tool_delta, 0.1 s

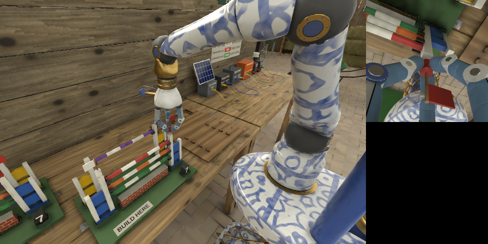R -48 336 510, 0 100 1, 77 -1 64, 10, tips 0 -13 147, 10 6 146, -12 7 147. Base. Camera 1407, 0 53 85, 100 0 0

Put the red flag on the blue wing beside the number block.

R500501503500500500490t500506497i495497497m507494496 B500500500
